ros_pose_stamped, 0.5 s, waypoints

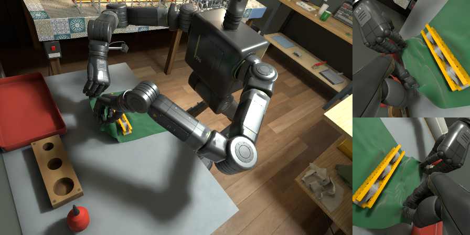R 539 -83 80, 35 -3 -94, 7 100 -1, 0, tips 15 35 123, 21 47 124, 4 45 125, -13 47 122, -28 49 109. L 548 52 83, 35 2 -94, -5 100 0, 0, tips 12 -40 122, 22 -49 125, 4 -53 124, -13 -47 121, -28 -48 110. Base. Camera 729 494 672, -52 -44 -73, -80 55 24
right_pose: {position: {x: 0.5392, y: -0.0826, z: 0.0799}, orientation: {x: 0.033, y: 0.983, z: -0.009, w: 0.179}}
right_gripper: {position: 0.0000}
right_thumb: {thumb_x: 0.0151, thumb_y: 0.0347, thumb_z: 0.1233}
right_index: {index_x: 0.0210, index_y: 0.0467, index_z: 0.1244}
right_middle: {middle_x: 0.0041, middle_y: 0.0451, middle_z: 0.1247}
right_ring: {ring_x: -0.0126, ring_y: 0.0466, ring_z: 0.1218}
right_little: {little_x: -0.0275, little_y: 0.0488, little_z: 0.1093}
left_pose: {position: {x: 0.5476, y: 0.0519, z: 0.0826}, orientation: {x: -0.025, y: 0.984, z: 0.005, w: 0.178}}
left_gripper: {position: 0.0000}
left_thumb: {thumb_x: 0.0121, thumb_y: -0.0403, thumb_z: 0.1224}
left_index: {index_x: 0.0216, index_y: -0.0487, index_z: 0.1251}
left_middle: {middle_x: 0.0041, middle_y: -0.0531, middle_z: 0.1240}
left_ring: {ring_x: -0.0126, ring_y: -0.0471, ring_z: 0.1212}
left_little: {little_x: -0.0277, little_y: -0.0485, little_z: 0.1097}
base: {forward: 0.0000, left: 0.0000, turn_left: 0.000}

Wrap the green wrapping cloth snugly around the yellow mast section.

right_pose: {position: {x: 0.4796, y: -0.0799, z: 0.0942}, orientation: {x: 0.029, y: 0.934, z: -0.011, w: 0.356}}
right_thumb: {thumb_x: 0.0171, thumb_y: 0.0496, thumb_z: 0.1184}
right_index: {index_x: 0.0197, index_y: 0.0371, index_z: 0.1203}
right_middle: {middle_x: 0.0047, middle_y: 0.0423, middle_z: 0.1228}
right_ring: {ring_x: -0.0126, ring_y: 0.0471, ring_z: 0.1218}
right_little: {little_x: -0.0273, little_y: 0.0491, little_z: 0.1095}
left_pose: {position: {x: 0.4838, y: 0.0545, z: 0.0980}, orientation: {x: -0.020, y: 0.935, z: 0.009, w: 0.354}}
left_thumb: {thumb_x: 0.0166, thumb_y: -0.0524, thumb_z: 0.1182}
left_index: {index_x: 0.0200, index_y: -0.0373, index_z: 0.1197}
left_middle: {middle_x: 0.0043, middle_y: -0.0509, middle_z: 0.1231}
left_little: {little_x: -0.0277, little_y: -0.0493, little_z: 0.1097}
